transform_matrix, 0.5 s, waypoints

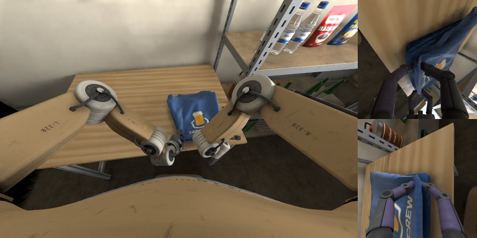R 380 -233 53, 61 -38 -70, -78 -10 -62, 2, tips 0 -11 144, 0 8 144. L 347 -23 54, 61 -34 -71, 78 11 62, 3, tips 0 11 144, 0 -8 144. Base. Head 0 57. Camera 85 0 648, 54 0 -84, 0 -100 0
right matrix: -0.164 -0.777 0.608 0.380 -0.919 -0.103 -0.381 -0.233 0.358 -0.621 -0.697 0.053; gripper: 0.002; thumb: 0.000 -0.011 0.144; index: 0.000 0.008 0.144
left matrix: 0.131 0.778 0.614 0.347 0.935 0.109 -0.338 -0.023 -0.330 0.619 -0.713 0.054; gripper: 0.003; thumb: 0.000 0.011 0.144; index: 0.000 -0.008 0.144
base: 0.000 0.000 0.000
head: 0.000 1.000

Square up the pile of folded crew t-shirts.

right matrix: -0.164 -0.779 0.606 0.380 -0.919 -0.103 -0.380 -0.233 0.358 -0.619 -0.699 0.054; gripper: 0.024; thumb: 0.000 -0.021 0.146; index: 0.000 0.021 0.146
left matrix: 0.130 0.780 0.612 0.347 0.935 0.109 -0.337 -0.023 -0.330 0.616 -0.715 0.055; gripper: 0.024; thumb: 0.000 0.020 0.146; index: 0.000 -0.020 0.147
